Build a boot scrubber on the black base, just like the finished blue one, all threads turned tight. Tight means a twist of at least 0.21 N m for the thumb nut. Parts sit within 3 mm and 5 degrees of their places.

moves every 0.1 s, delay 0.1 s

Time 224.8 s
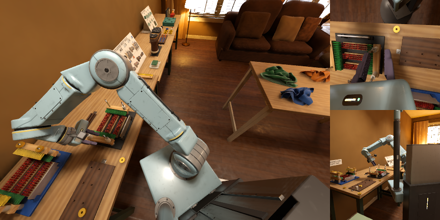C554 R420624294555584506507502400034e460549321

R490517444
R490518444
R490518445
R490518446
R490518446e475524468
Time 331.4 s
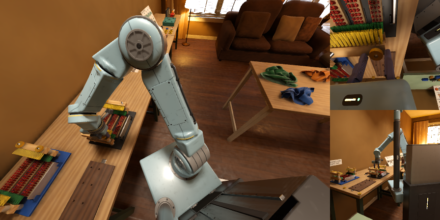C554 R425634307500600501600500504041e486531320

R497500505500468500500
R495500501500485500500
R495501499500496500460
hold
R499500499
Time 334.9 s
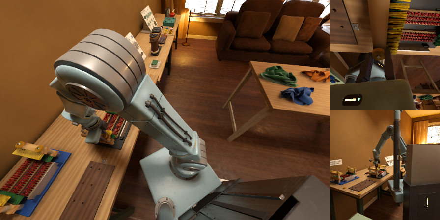C554 R419634309500600500492500600027e475528287

R503500499500527500500
R501500499500510500500
hold
hold
R500500499500500500514
hold
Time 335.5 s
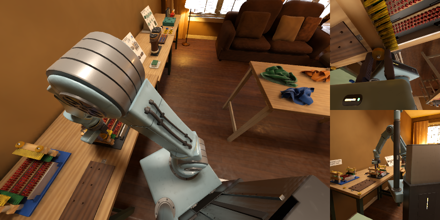C554 R421634309500600500535500594027e475527284

hold
hold
R499499500500495500500
R497499503500480500500
R495498505500464500500
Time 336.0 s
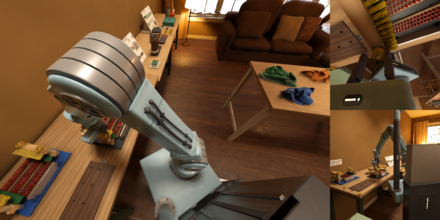C554 R421634309500600500533500594041e475527284

R493499504500453500500
R492500500500445500500
R492501496500442499500
R492500494500442499500
R493500493500443500500
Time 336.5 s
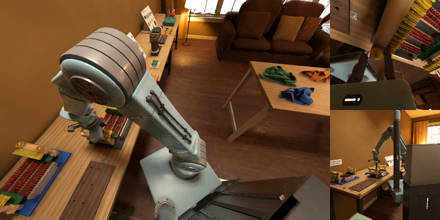C554 R417633310500600501445500584041e475528291

R495500492500443500500
R497500491500442500500
R500500491500442500500
R502500491500442500500
R504500491500441500500
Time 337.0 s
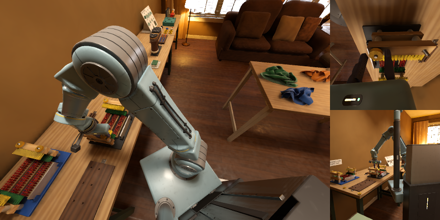C554 R415633306500600501401500488041e476529297

R506500492500443499500
R507500493500442500500
R508500495500442500500
R509500497500443500500e509500516
R510500499500444500500
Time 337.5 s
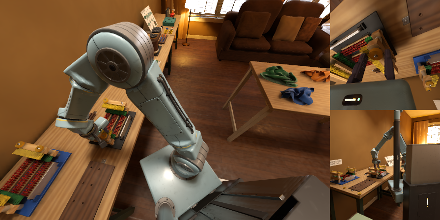C554 R418634302500600501468501405041e479528303

R510500502500445500500
R508500503500445500500
R507500505500447500500
R506500507500447500500
R505500508500447500500
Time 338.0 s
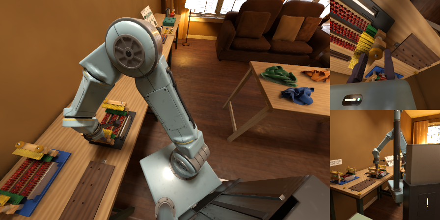C554 R423633303500600501567501425041e484529312

R504500508500447500500
R502500508500447500500
R500501508500451500500
R499501508500456500500
R497500505500470500500
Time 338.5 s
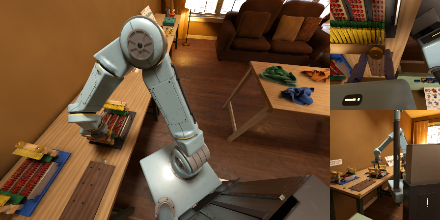C554 R424634307500600501599500515041e486532322

R495500500500487500500
R495500498500497500460
hold
R499500500
hold
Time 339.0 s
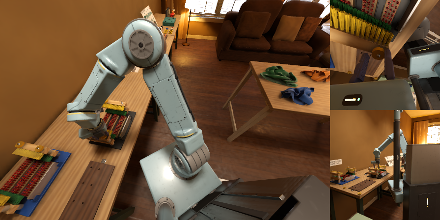C554 R423634308500600501591500542032e486534326

hold
hold
R500500499499509500500
R500500497499524500500
R500500495500538500500
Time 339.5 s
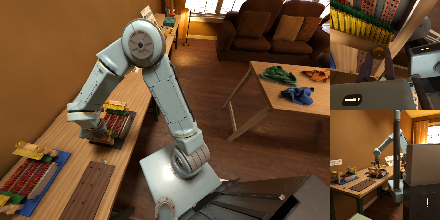C554 R423634308500600500593500537027e486534325

R500500494500547500500
R499500494500551500500e496494483
R498500494500553500500e495495484
R496500495500553500500
R495500495500555500500
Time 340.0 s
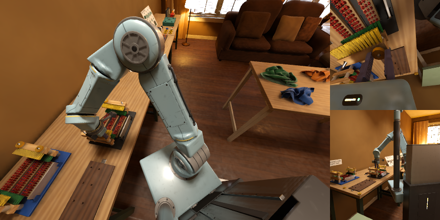C554 R423634305500600501588501452027e484530316

R495500496500554499500
R494500498500555499500
R494500499500555500500
R494500500500556500500
R494500501500556500500
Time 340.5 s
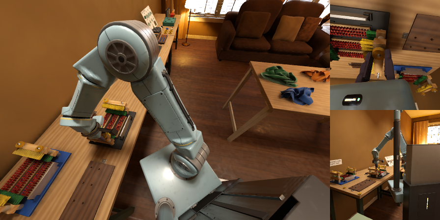C554 R420634303500600501502501400027e481528307

R495500503500556500500
R495500504500558500500
R496500505500559500500
R497500505500558500500
R499500506500558500500
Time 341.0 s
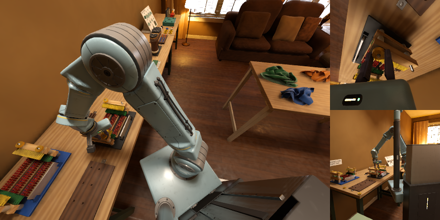C554 R417634305500600501412500453027e477528299

R500500506500557500500
R502500506500558500500
R503500505500558500500e499500492
R504500504500558500500
R505500503500557500500
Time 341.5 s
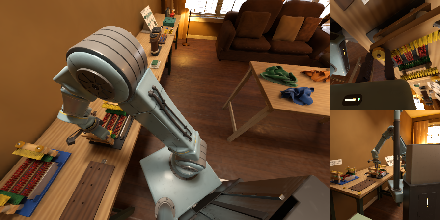C554 R417634308500600501419500559027e476528293

R506500502500558500500
R506500501500557500500
R505500499500551500500
R504500499500542500500
R502500499500525500500
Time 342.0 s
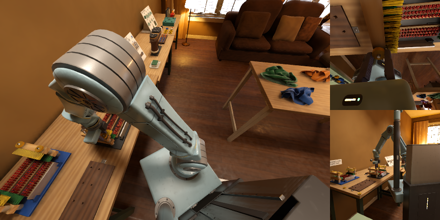C554 R420634310500600500513500599027e475528286

R500500499500509500500
hold
hold
R500500500500500500500
hold
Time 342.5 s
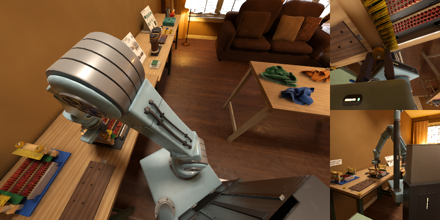C554 R421634309500600500535500594027e475527284

hold
hold
R500500500500499500514
hold
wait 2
R499500500500496500500
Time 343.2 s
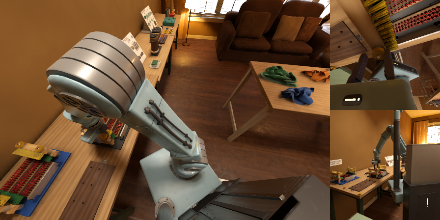C554 R421634309500600500535500594041e475527284

R498499503500482500500
R496499505500467500500
R493499504500454500500
R491500500500445500500
R491500497499442500500
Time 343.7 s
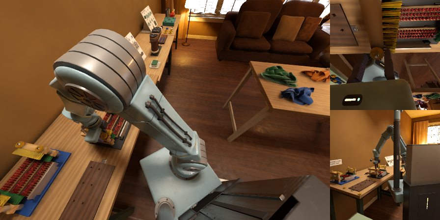C554 R419633311500600501489499599041e475528288

R492500494499443500500
R493500493500442500500
R495500491500441500500
R497500491500441500500
R499500491500442500500
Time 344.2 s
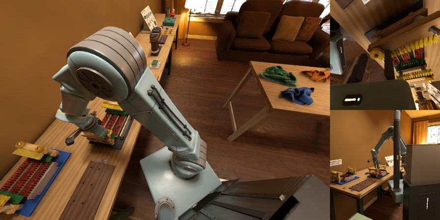C554 R415633308500600500406500533041e475529295

R501500490500442500500
R504500491500442500500
R506500492500442500500
R507500493500442500500
R508500495500442500500
